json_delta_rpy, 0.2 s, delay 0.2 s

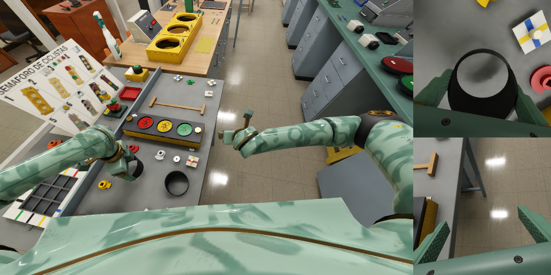R 426 -139 98, 65 -2 -76, -5 -100 -1, 107. L 319 288 56, 0 -1 -100, 96 26 -1, 87. Base. Camera 107 -4 591, 53 -3 -85, -6 -100 0

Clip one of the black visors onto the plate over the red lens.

{"left": {"position": {"x": 26.1, "y": 1.9, "z": 13.1}, "rotation": {"roll": 0.0, "pitch": 0.2, "yaw": 15.5}, "grip": 0.70}}
